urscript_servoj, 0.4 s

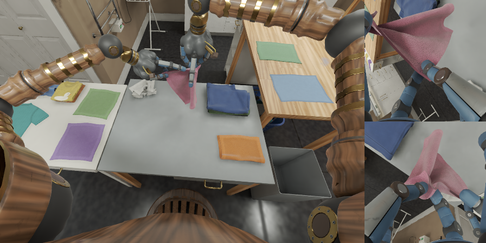R joints 24 97 -89 96 87 -87 -13, 727 2 1198, 18 1 -98, 8 100 2, 0, tips 0 -5 178, 116 0 177, 6 14 178, -115 0 177. L joints 63 76 -89 116 83 -53 43, 707 147 1144, 36 -59 -72, -90 -2 -43, 0, tips 0 4 181, 115 0 177, -2 -15 181, -115 0 177. Torso joints 443. Base. Head 5 58. Camera 107 8 1672, 52 4 -85, 9 -100 0
servoj([0.4135, 1.6889, -1.5564, 1.6695, 1.5181, -1.5113, -0.2234]) # right
rq_move(255) # right
set_thumb([0.000, -0.005, 0.178]) # right
set_index([0.116, 0.000, 0.177]) # right
set_middle([0.006, 0.014, 0.178]) # right
set_ring([-0.115, 0.000, 0.177]) # right
servoj([1.1045, 1.3260, -1.5601, 2.0230, 1.4499, -0.9236, 0.7485]) # left
rq_move(255) # left
set_thumb([0.000, 0.004, 0.181]) # left
set_index([0.115, 0.000, 0.177]) # left
set_middle([-0.002, -0.015, 0.181]) # left
set_ring([-0.115, 0.000, 0.177]) # left
set_torso([0.443])
set_base([0.000, 0.000, 0.0000])
set_head([0.0866, 1.0130])

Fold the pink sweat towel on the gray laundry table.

servoj([0.3977, 1.6789, -1.5645, 1.6421, 1.5064, -1.5041, -0.2355]) # right
set_thumb([0.000, 0.025, 0.154]) # right
set_middle([0.001, -0.029, 0.142]) # right
servoj([1.0530, 1.4284, -1.5546, 2.0099, 1.4092, -0.9771, 0.6949]) # left
rq_move(254) # left
set_thumb([0.000, -0.033, 0.154]) # left
set_index([0.116, 0.000, 0.177]) # left
set_middle([0.000, 0.034, 0.140]) # left
set_torso([0.444])
set_head([0.0852, 1.0131])
